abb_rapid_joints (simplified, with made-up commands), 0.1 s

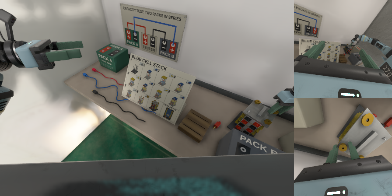R joints 92 75 -99 68 94 -74 -4, 412 -635 146, 1 0 -100, 7 100 0, 33. L joints 44 46 -10 113 -66 58 -23, 455 192 455, 32 -94 -7, -92 -33 23, 110. Torso joints 513. Base. Camera 96 -3 635, 66 -2 -75, -4 -100 0
T_ROB_R: MoveAbsJ [91.5,75.2,-99.4,68.2,94.4,-73.6,-3.5], v10, fine, tool0;
T_ROB_R: g_MoveTo 33.4;
T_ROB_L: MoveAbsJ [43.6,46.5,-9.8,113.0,-66.3,57.6,-22.7], v10, fine, tool0;
T_ROB_L: g_MoveTo 110.0;
Set_torso [512.7];
Set_base [0.0,0.0,0.0];

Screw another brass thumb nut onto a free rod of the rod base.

T_ROB_R: MoveAbsJ [91.1,75.1,-98.8,68.1,94.0,-73.6,-30.4], v30, fine, tool0;
